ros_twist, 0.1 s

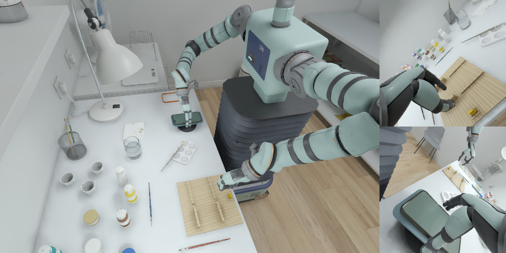R 387 5 53, 0 2 -100, 0 100 2, 81, tips 13 -12 103, 18 89 104, 3 88 105. L 329 409 101, 0 0 -100, -100 -1 0, 15, tips 13 -20 104, 13 -58 106, 5 -36 62. Base. Camera 546 694 756, -17 -66 -73, -98 21 4

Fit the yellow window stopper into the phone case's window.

right_twist: {linear: {x: 0.001, y: -0.002, z: 0.038}, angular: {x: 0.00, y: 0.00, z: 0.00}}
right_gripper: {position: 0.081}
right_thumb: {thumb_x: -0.003, thumb_y: 0.038, thumb_z: 0.016}
right_index: {index_x: 0.000, index_y: 0.000, index_z: 0.000}
right_middle: {middle_x: 0.000, middle_y: 0.000, middle_z: 0.000}
left_twist: {linear: {x: 0.000, y: 0.000, z: 0.000}, angular: {x: 0.00, y: 0.00, z: 0.00}}
left_gripper: {position: 0.015}
left_thumb: {thumb_x: 0.000, thumb_y: 0.000, thumb_z: 0.000}
left_index: {index_x: 0.000, index_y: 0.000, index_z: 0.000}
left_middle: {middle_x: 0.000, middle_y: 0.000, middle_z: 0.000}
cmd_vel: {linear: {x: 0.000, y: 0.000}, angular: {z: 0.00}}
